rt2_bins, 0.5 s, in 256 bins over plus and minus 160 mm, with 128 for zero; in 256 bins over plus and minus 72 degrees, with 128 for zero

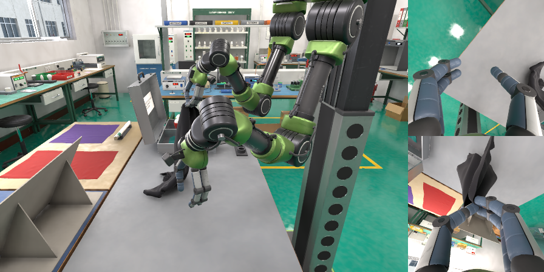R 520 36 373, 35 4 -94, -59 78 -18, 0, tips 0 -3 141, 12 6 144, -12 7 145. L 496 470 252, 13 4 -99, 59 -81 4, 54, tips 0 36 146, 12 -35 147, -12 -35 147. Base. Camera 449 1000 634, 1 -92 -39, -100 -1 -1

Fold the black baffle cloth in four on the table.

0 61 119 66 132 132 131 255 128 128 128 128 128 128 128 128 128 128 128 128 128 128 128 145 128 128 128 128 128 128 128 128 128 128 128 128
